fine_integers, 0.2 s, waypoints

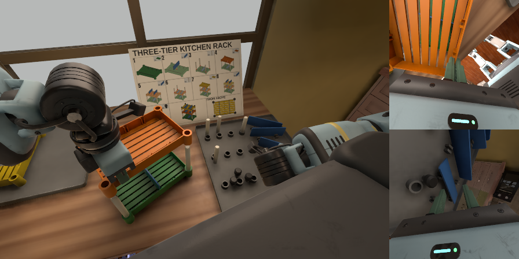R 282 -441 58, 22 -72 -65, 41 -54 73, 41. L 353 29 197, 0 0 -100, -95 -30 0, 2. Base. Camera 106 -33 545, 64 -29 -71, -41 -91 0
28172,-44069,5761,22032,6048,231,4081,35335,2867,19746,25344,-18551,22,217,0,0,0

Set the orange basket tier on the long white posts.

28157,-44069,5761,22032,6048,232,4081,35266,3007,18546,25371,-18573,289,43,5,-3,0
